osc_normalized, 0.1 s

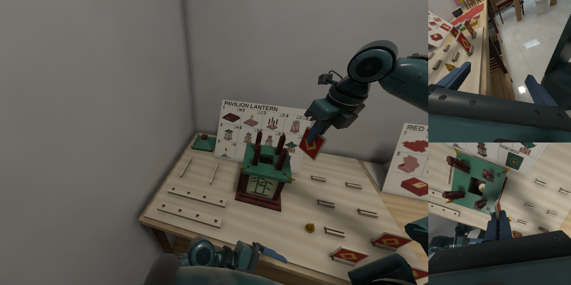R 389 -389 327, 20 0 -98, 1 -100 0, 3. L 163 -195 58, -44 -81 -39, -60 58 -55, 110. Base. Camera 113 -22 591, 76 -20 -62, -26 -97 0

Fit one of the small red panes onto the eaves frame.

[0.093, 0.074, 0.063, 0.000, 0.000, -0.117, 1.00, 0.000, 0.000, 0.000, 0.000, 0.000, 0.000, -1.00, 0.000, 0.000, 0.000]
